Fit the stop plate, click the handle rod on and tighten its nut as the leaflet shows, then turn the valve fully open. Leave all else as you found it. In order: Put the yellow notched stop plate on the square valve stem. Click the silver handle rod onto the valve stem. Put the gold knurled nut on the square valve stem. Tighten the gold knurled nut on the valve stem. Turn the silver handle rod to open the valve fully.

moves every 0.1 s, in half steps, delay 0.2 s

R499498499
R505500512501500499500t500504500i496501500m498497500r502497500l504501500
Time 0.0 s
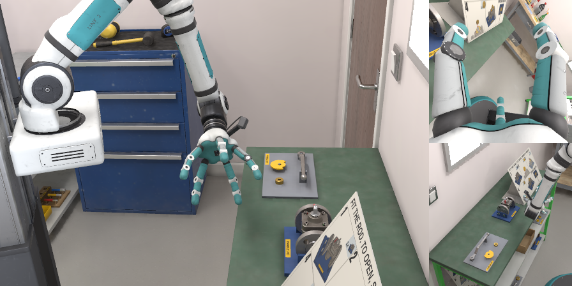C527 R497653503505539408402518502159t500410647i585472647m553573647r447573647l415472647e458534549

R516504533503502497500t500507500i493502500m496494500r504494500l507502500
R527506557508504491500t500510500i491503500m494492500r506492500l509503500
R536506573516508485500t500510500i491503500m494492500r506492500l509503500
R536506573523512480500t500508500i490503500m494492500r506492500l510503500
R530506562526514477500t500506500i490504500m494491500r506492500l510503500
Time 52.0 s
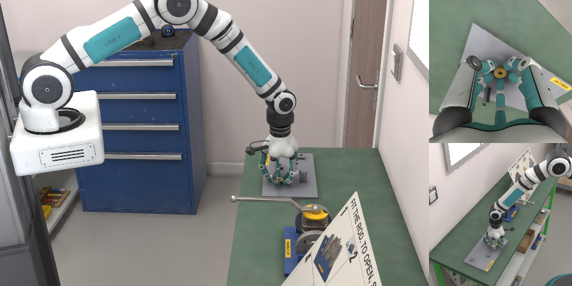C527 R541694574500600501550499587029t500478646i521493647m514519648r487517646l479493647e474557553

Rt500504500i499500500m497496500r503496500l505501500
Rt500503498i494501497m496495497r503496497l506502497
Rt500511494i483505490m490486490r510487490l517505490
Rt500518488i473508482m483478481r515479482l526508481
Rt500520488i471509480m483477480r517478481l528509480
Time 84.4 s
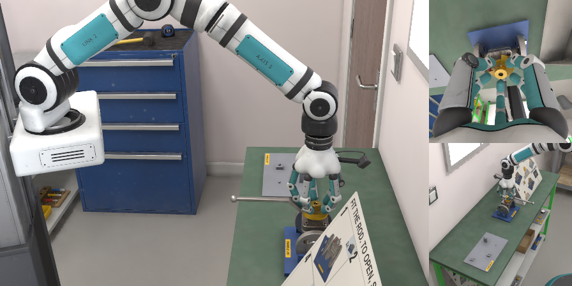C527 R552663493500600500409500458040t500472646i527492647m516522646r484522646l473491646e469545512

R499498499501396499500
R499498499501398499500
R497498500500398500500
R499496501500398500500
R499498501500398500500
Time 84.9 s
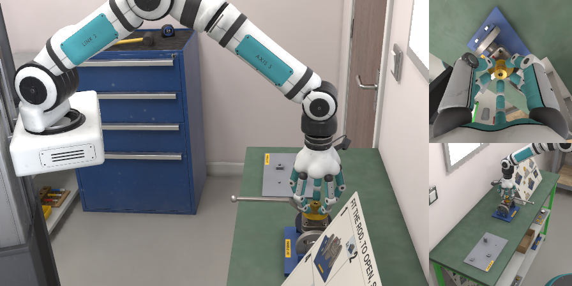C527 R552663492500600500484500401040t500472646i527492647m516522646r484522647l473491646e468545512

R499498499500396500500
R497498500500396500500
R497498500500398500500
R497498500500398500500
R499498499500398500500
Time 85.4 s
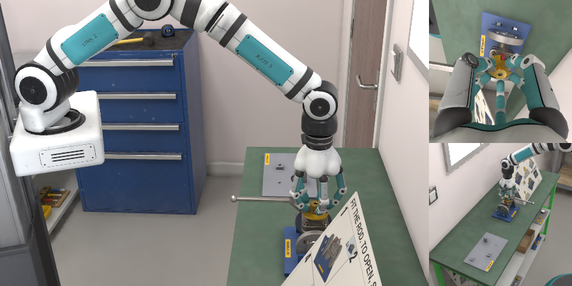C527 R552663492500600500567500425040t500472646i527492647m516522646r484522647l473491646e468545512

R499498499500398500500
R497498500500398500500
R497498500500396500500
R499498501500396500500
R499498501500398500500
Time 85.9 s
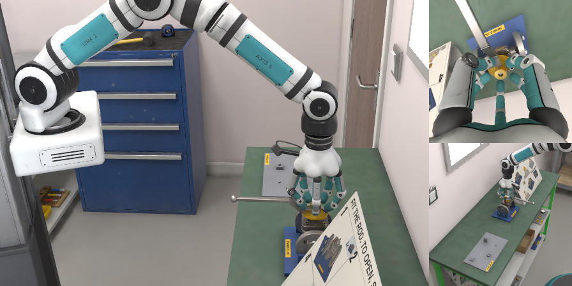C527 R552663492500600500597500523040t500472646i527492647m516522646r484522647l473491646e468545512

R497498500500398500500
R497498500500398500500
R497498500500398500500i499500500
R497498500500396500500t500503500i496501500m499498501r502497500l503501500
R497498500500396500500t500507500i492502500m497495501r504494500l507502500
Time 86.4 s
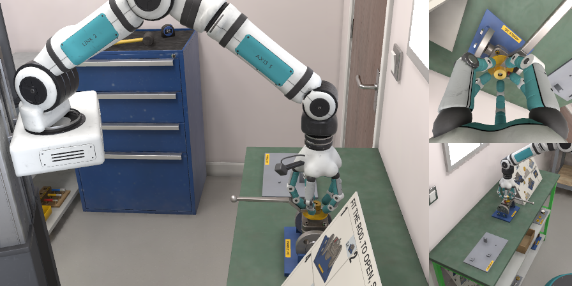C527 R552663492500600500535500594040t500472646i527492647m516522646r484522647l473491646e468545512

R497498500500398500500t500510500i490503500m494492500r506492500l510503500
R499498501501398499500t500505500i494502500m496495500r503496500l505502500
R499498499501424499500t500505500i495502499m497493499r503496500l505502500
R500498497499466499500t500506497i492502495m499489495r504494496l506502496
R500498497499518499500t500515491i478505487m494476487r512484488l519506488
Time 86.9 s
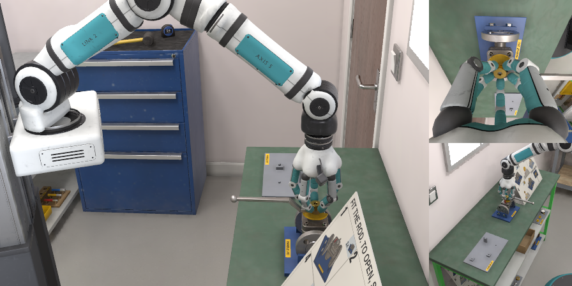C527 R551663493500600500441500581028t500479647i519494648m510522648r488516647l481494647e468545512

R500498497500566500500t500524484i468508476m488465475r518476478l530510477
R497496497500592500500t500525483i464509472m484473477r518474476l532510475
R497496497500600500500
R496494499500600500500m483475478r516474477l530509477
R496494499500600500500i466514472
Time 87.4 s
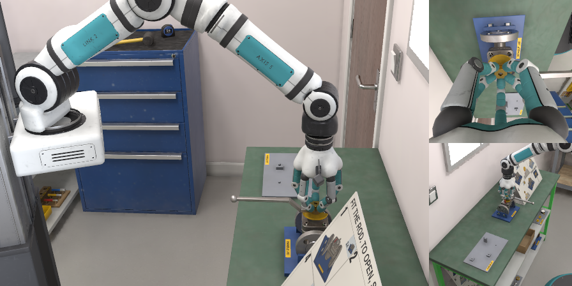C527 R552664493500600500465500594017t500482645i517495646m507514644r492513644l485495645e469545512

R494494500500600500500i468518472l530507476
R494494500500602500500i469521472r515473476
R494494500500602500500i471522474l530508477
R496494502500600500500i472523474r516472476
R496494502500600500500t500522485m486472477
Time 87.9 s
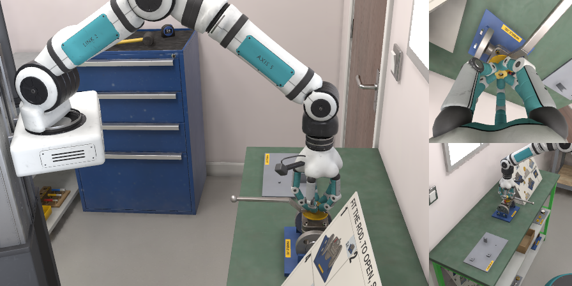C527 R552664492500600500546500589017t500483645i513488645m505516644r492513644l485495644e469545512

R497494503500600500500
R497494503499600499500i471522473m488471478r518473476l529510477
R497494503499598499500m490471478l529512477
R499494501500598500500
R499494501500598500500t500520486m491469478r520474475l528514477
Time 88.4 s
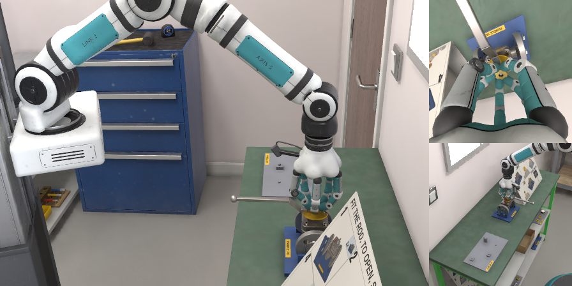C527 R551664492500600500600500504017t500485644i515492645m501517643r488511645l486492644e468545512

R499494501500598500500
R499494501500600500500i471523472m489469476r518472474l528511477
R500494503500600500500i472526472r516470473l528508478
R501494501500600497500i473528472m483471475l528505479
R503494503500574497500i474531472m479472474r510466474l527501480
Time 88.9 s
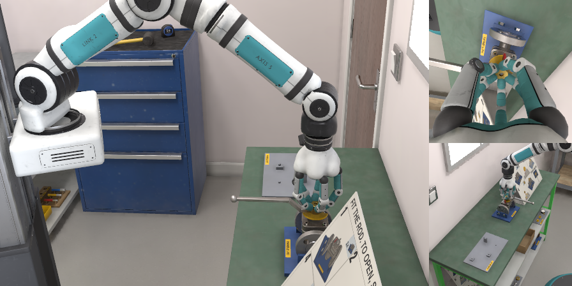C527 R551664492499600500563500423017t500484644i513488645m508516645r494515644l486497644e469545512

R500494500500534500500t500518489i478530477m478477478r505467478l527495483
R500494500t500519487i479532475m475477475r504465476l530492480
Rt500520486i478534473m473476473r504463474l532490478
Rm473477473r503463474l532489478
R500494500500516500500m472477473r502463474l532488478
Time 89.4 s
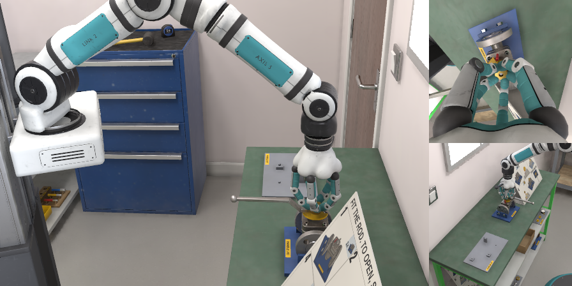C527 R551664492500600500517500401018t500484644i511487644m512512645r499517644l485502644e469545512

R499494501500540500500
R499494501500540500500i479534474m471479473r500462474l533486477
Rt501522486m469481474l533484477
Rt501522485m466483473r504465474l533482477
R501494501499504499500t501522485l533481477
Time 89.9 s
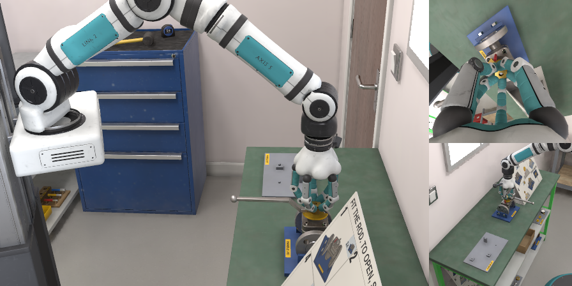C527 R551664492499600500497500400017t500483645i510485644m515510644r493513644l486502643e469545512

Rt501522485i480536475m464484472l533479477
Rt501521486i480534476m465484473r508467475l533481478
Rt500511494i485516488m482488488r505483490l519493490
Rt500499500i500499500m500499500r500499500l501500500
Ri501500500m500501500r499500500l499500500
Ri502501500r499500500
Rt500500499m499501499r499499499l500498499
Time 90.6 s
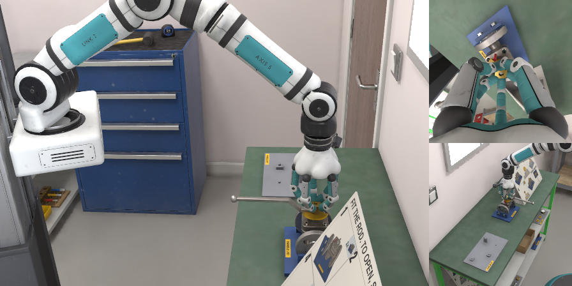C527 R551664492500600500497500400018t500483645i509484644m515510645r493513644l485502644e468545512

Rt500499499i501500499m500501499r499499499l500498499
Rt500497500i503499500m502504500r497502499l498497499
Rt500498500l498496499
Rt500499500m502502501r498502499
Rr500501500l499497500
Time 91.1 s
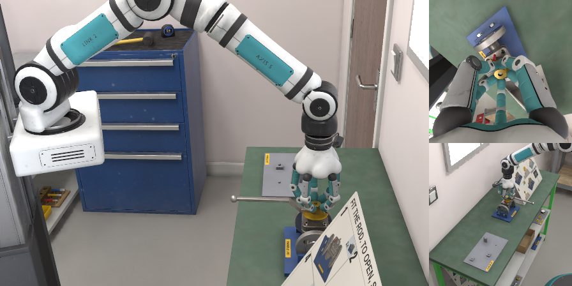C527 R552663492500600500495500400024t500479645i513483644m516513644r490516645l481502644e469545512

R497484500
R496462499t500498501i502503500m498502500r496503502l498497501
R493450493t500500502i502512502m495503501r498500502l499495503
R485456487500502497500t500502501m494501501r499499502l500496503
R478470477500506492500t500504500i500508501r501498501l502498502
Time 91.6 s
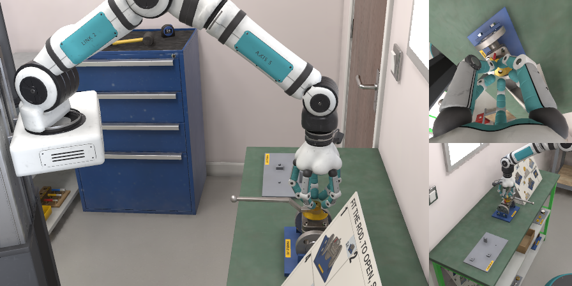C527 R552661492500600500495500400028t500478645i515483645m518515645r489518644l479498643e467543513

R470484468498510487500t500505500i496503500m497497500r502497500l504500500
R464496462495516482500i495502500m497497500r503496500l505501500
R462504461493520478500t500504500m497496500l505501500
R460506458493522475500t500504500i495502500r503496500l504501500
R460508458494524473500t500504500i495502500m497496500r503496500l505501500
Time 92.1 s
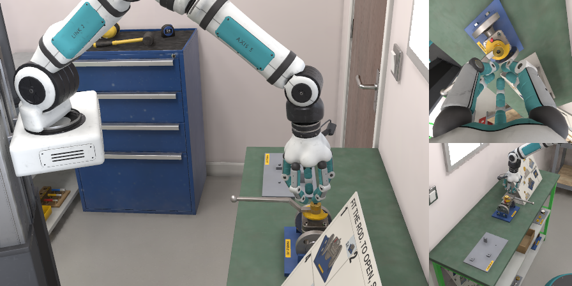C527 R547653486508600498490499401023t500482646i516495647m512516646r488517646l481494646e459534511

R461508460494524473500t500504500i495502500m497496500r503496500l505502500
R461508460496524475500t500505500i494502500m497496500r503496500l505502500
R460508461496524475500t500505500i493502502m497495500r503496500l505502500
R460508458494524473500t500505500m497495500r503495500l506502500
R461508460494524473500t500507499m496493500r504495499l507502500
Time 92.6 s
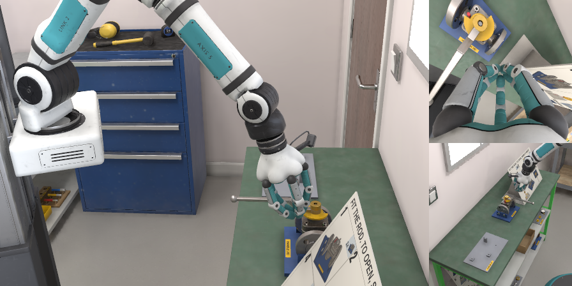C527 R536656474532594488465500406010t500488647i509497648m507511647r492511647l488496647e448526509

R460510458493524475500t500507499m495492501r505493501l508502501
R461514457494522473500t500506497i491502496m495492497r505493498l509503497
R464516457494522471500t500508496i489503495m493489494r506491494l511503495
R468522458494522471500m493489495l511503495
R472528456494522473500m492489494l510504495
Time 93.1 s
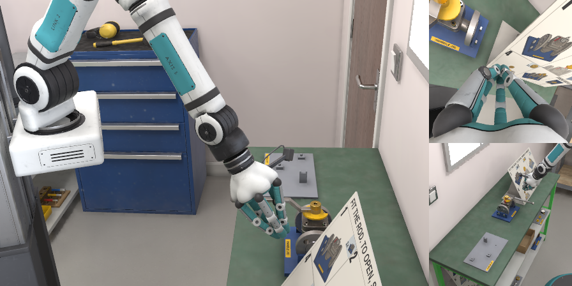C527 R528658463548584475447505415007t500490649i508498651m506510652r493510651l490497651e443523505

R479536460494520473500i491504495m492489494r506492494
R487542464494518473500t500508496m492489494l510504495
R497546468493512478500
R507544468495508485500t500507496i492504496m492489494l509504495
R518534474497504492500
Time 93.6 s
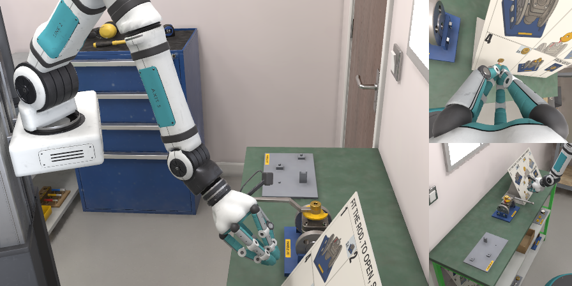C527 R521667450563566460434519427006t500490649i507499650m505510652r494509649l491497651e449531496

R530522481500502497500t500506496m491488494
R532510488501500499500i493504496
R529502494r507492495l508503495
R523500499t500506496m490488493
R520498499501498499500t500505496r507492495
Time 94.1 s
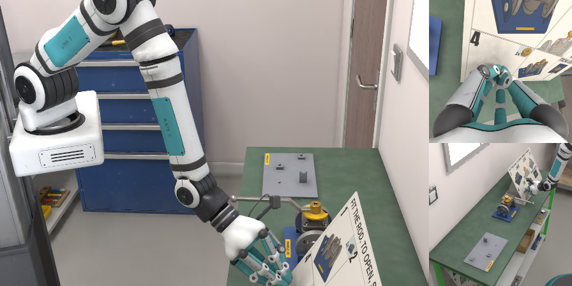C527 R527675444566561456433523429006t500490648i506499650m505511652r494509649l491498651e456542490

R518496498i494504497
R518496498501500499500m490488493r506492495l508504496
R520498499i495505497l507504496
R517500499t500505497m491488493
R513498498501500499500
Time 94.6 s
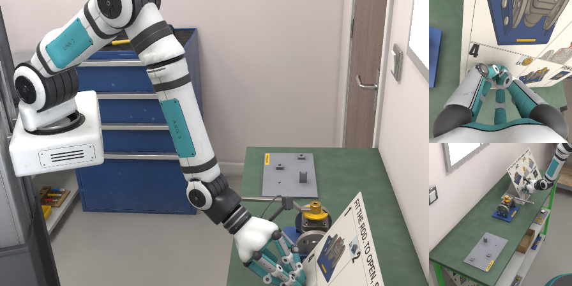C527 R533675443567560457434524429006t500489647i506499650m504511652r494508649l491497650e458544491

Ri495505497r505492495
Rt500505497i496505497l506504496
Rm490488493
Ri497505496
R490484508t500504497
R482464517500498500500r506493495l506505496
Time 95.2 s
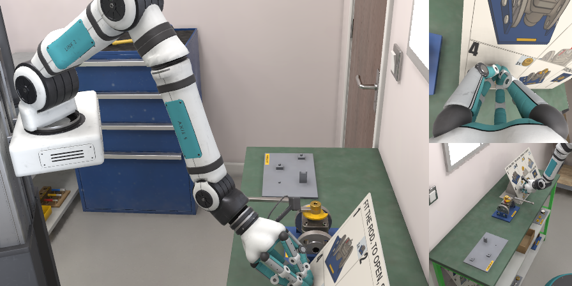C527 R537676442568560458434525429006t500489647i506499650m504510652r493508649l490497650e459545491

R473442533i497505497
R466428547500494503500i497505497r506493495l505505496
R465426566499490504500
R469436580499488504500i497505497r505493495
R475452591500484506500m491489494l505505497
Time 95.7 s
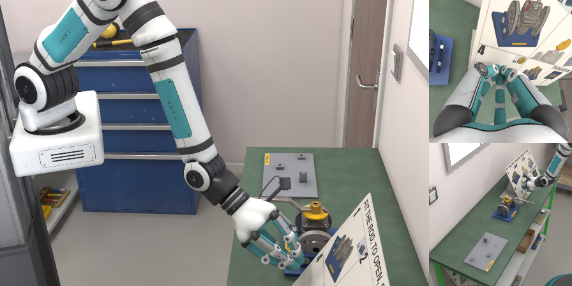C527 R532664449568561460435524428006t500489647i507499649m504510652r493507649l490496649e452534496

R481466599503482505500l504505497
R486478603503482505500m492489494r506493496
R487484604504482504500i497505498
R489486603504480504500
R490486601504480504500m493489495r506493496
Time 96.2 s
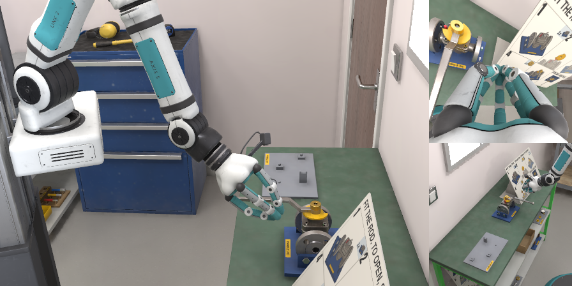C527 R526653474570564470445522419005t500489646i508499649m503509651r492507648l489496649e441520511

R489490593506484503500r505493495
R491492578504486501500m494489494r506493495
R492504560504488501500i497504497m493489494
R494518543504492501500
R496532526l504505497
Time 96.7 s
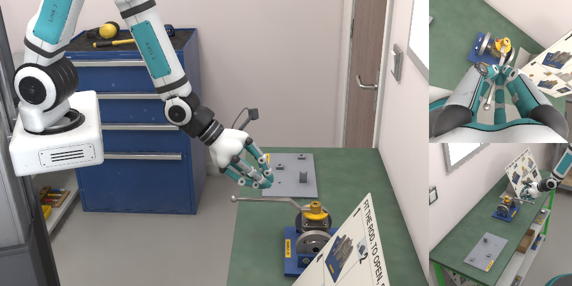C527 R523650501572567483458523412005t500489646i508499649m504509651r492507648l489496649e435516521

R498544509501498501500r506493496
R497544500r507493496
R498534496500498500500m493489494
R497520497
R497508497m493489494
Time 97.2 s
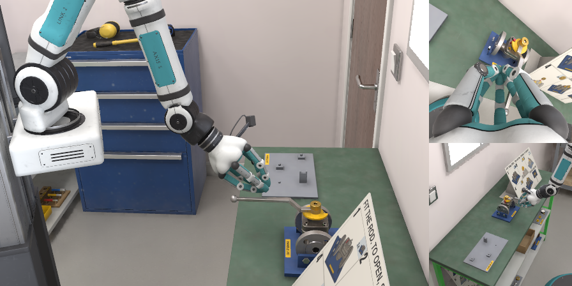C527 R522658507572569487461524411005t500489646i509499649m504509652r493507649l489496649e444520521

hold
Rm494489494r506494495
hold
R497498495
R496498486497502500500
R494498476497504500500
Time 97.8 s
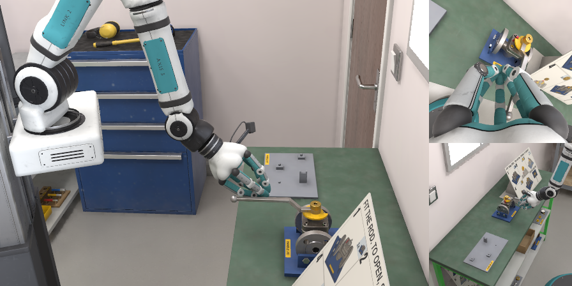C527 R522662507572568488462524411005t500489646i509499649m504509652r493507649l489496649e447522520

R491498471497506500500
R488498460500508500500i496504498m493489494r507494496
R486500447500512500500
R487500437500514500500m492490495
R494500432500514500500i496505497
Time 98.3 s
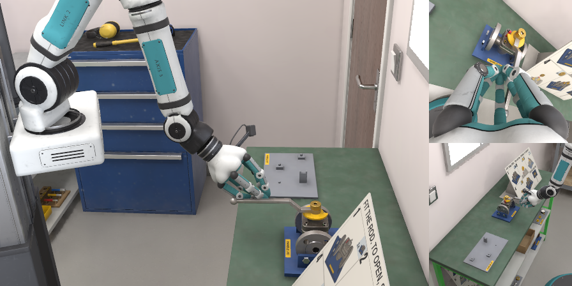C527 R521662501571568483458523412004t500489646i509498649m504508651r493506648l489496649e446522518

R502500432500514497500m492493495r506494495
R509500433500512497500m492493495
R518498432498512496500m494496497
R523498435498512496500r507493495
R531498439498510496500m495496497r506493495
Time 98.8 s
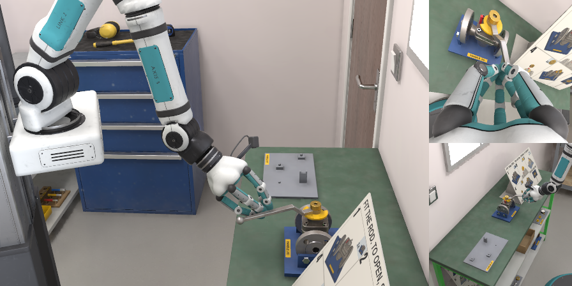C527 R521662485570567475449523417002t500488647i510493650m502502649r492508649l489496649e446523511

R537498441498510496500t500504497i496509497
R542498444498508496500
R548498449497506495500m496496497r506492495
R550498456497504495500r506492495
R551496465497502495500m496495497r506492495
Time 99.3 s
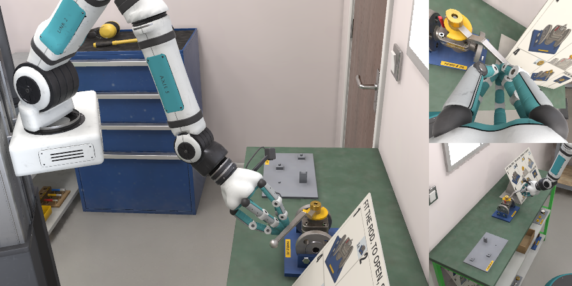C527 R528662471569565469443523421003t500488646i509494649m501503649r491508649l488496649e450528505

R547496472r505492495
R537496480498502496500m495495497
R529496486t500494500i502504500m498499499r503495499l499502499
R526496489500500497500t500497501r504493500l501503500
R521496492t500496501r505493499
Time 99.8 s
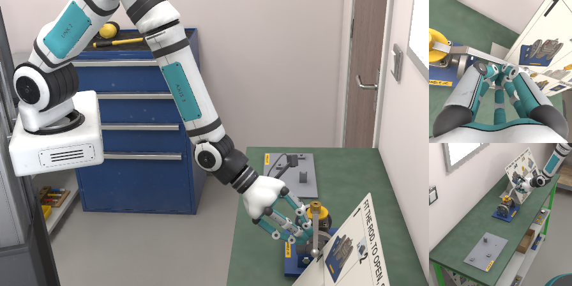C527 R540662463571562467443524422004t500489645i508496649m500504649r490509650l488497649e454532503

R515498492500500497500i502502501r507492497l503503499
Rt500497502i501502501m501496499r508493496l505502499
Rt500498502i499501502l506503500
Rm501496499r508493496
R503492494t500499502i498501501r509493496l506503499
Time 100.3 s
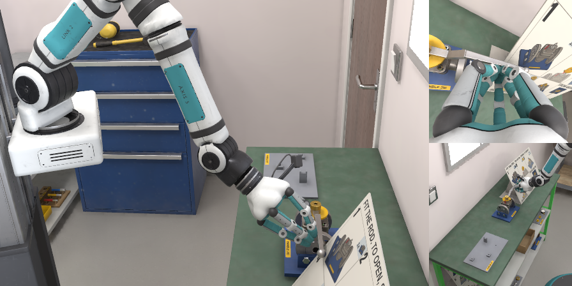C527 R542662462572561467443525421007t500488644i507498648m499506649r488510653l488497650e455534502

R483482498499502499500t500500501m502495499
R462464506497502500500t500502501
R443448516499500504500t500503500m501496499
R440432524502500504500t500499500i504500495m506504497r502501494l496500495
R448418531503498505500t500496499i510497498m509509499r498506497l489497498
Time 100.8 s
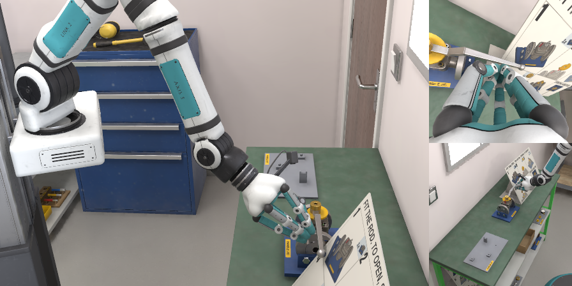C527 R539658462572561466443524422007t500487647i509497651m501506650r490510653l491496651e451529504

R458416532503498505500t500492500i512497498m509510498r496508497l486496498
R465420530503498505500t500490500i511497498m509512499r496508497l487496498
R470430527503498505500t500490500i509497498m508510499r495508498l490497498
R476442524503500503500t500490500i510497498m508510499r494509498l490497498
R482454517t500489500i511496500m508510500r493510500l489497500
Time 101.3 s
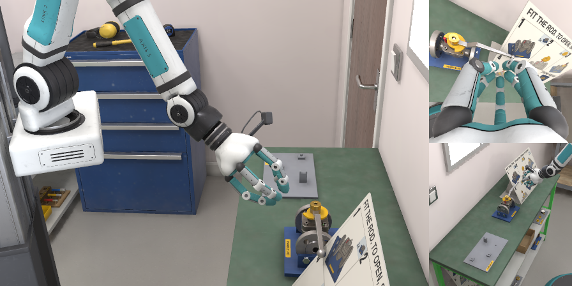C527 R525638470569565468443523421023t500480647i519494648m510514647r488516648l481494648e429514514

R486468512t500489500i511496500m508510500r493510500l489496500
R492482506501498501500t500489500i511496500m507510500r493510500l489496500
R496492502t500489500i511496500m507510500r493510500l489496500
Rt500489500i512496500m507510500r493510500l488496500
Rt500489500i512496500m507510500r493510500l488496500
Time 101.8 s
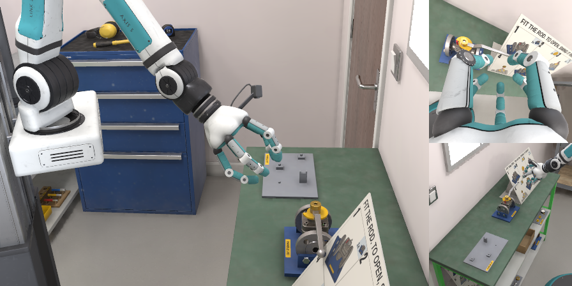C527 R521627474568566469442523421053t500465647i532489647m520527647r480528647l468489646e417509521

Rt500489500i512496500m507510500r493509500l488496500
Rt500489500i511496500m507510500r493509500l489497500
Rt500489500i511497500m507510500r493510500l489497500
R501500499t500489500i511497500m507510500r493510500l489497500
Rt500489500i511497500m507509500r493510500l489496500
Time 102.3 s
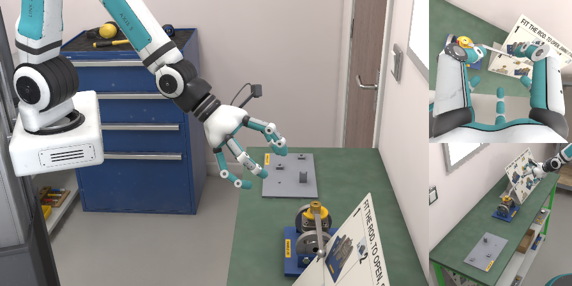C527 R521627474568567470443523421088t500448647i550484647m530542647r470542647l450484647e416509521

Rt500489500i511496500m507509500r493509500l489496500
Rt500489500i511496500m507509500r493509500l489496500
Rt500489500i511496500m507510500r493509500l489496500
Rt500489500i511496500m507510500r493510500l489496500
Rt500489499i511496499m507509499r493510499l489497499
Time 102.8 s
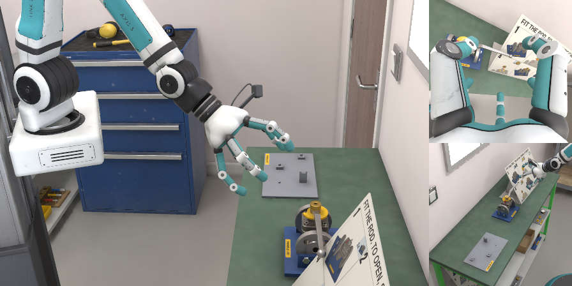C527 R521627474568567470443523421127t500428647i568478647m542558647r458558647l432478647e417509521

Rt500490500i511497499m506509499r494509499l489497499
Rt500495501l492498500
Rt500496500i504499500r498503500
hold
hold
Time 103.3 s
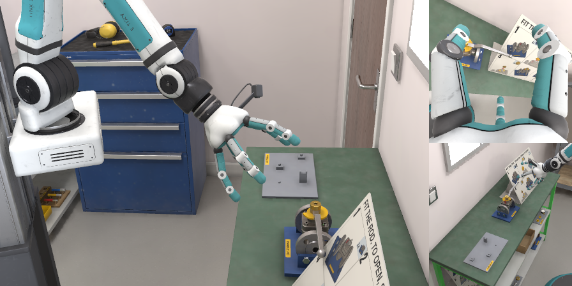C527 R521627474568567470443523421159t500412647i585473646m552572646r448572646l415473646e417509521

hold
hold
hold
hold
hold
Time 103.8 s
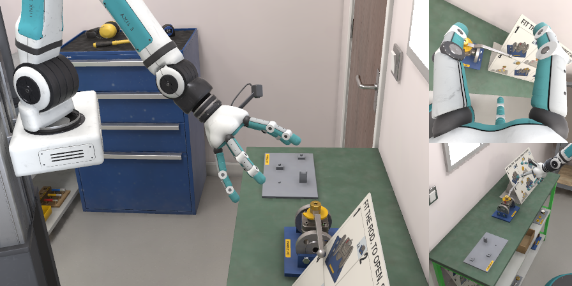C527 R521627474568567470443523421159t500410647i586472647m553573646r447573647l414472647e417509521

hold
hold
hold
hold
hold
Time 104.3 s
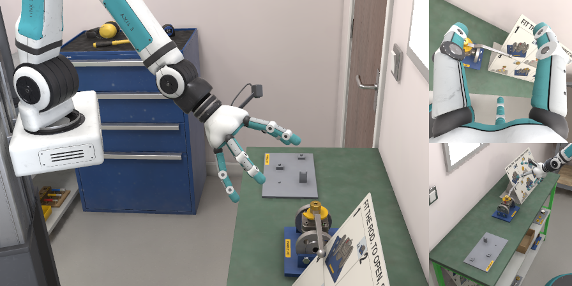C527 R521627474568567470443523421159t500410647i586472647m553573646r447573647l414472647e417509521

done
